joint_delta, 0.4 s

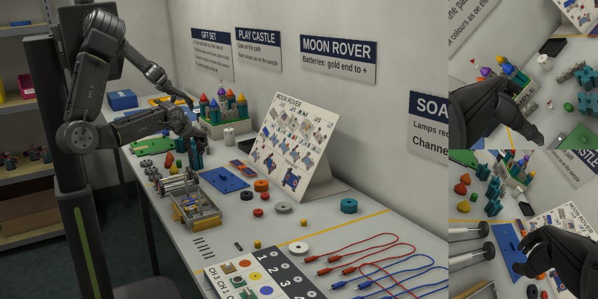R joints -33 19 -6 130 21 -57 -21, 303 -168 941, 7 -4 -100, 82 57 3, 23, tips 13 21 104, 20 57 105, 5 57 105, -8 34 56, -18 33 51. L joints 78 79 -126 111 13 -24 77, 410 357 962, 0 0 -100, -98 18 0, 81, tips 13 10 103, 18 -89 104, 3 -90 105, -11 -90 102, -24 -88 86. Torso joints 920. Base. Camera -78 -1470 1451, 33 88 -35, 92 -38 -9

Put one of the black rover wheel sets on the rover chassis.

R507331395479196475714501t500500500i500500500m500501501r500500499l500500499 L499500500499499501501500 B500500500
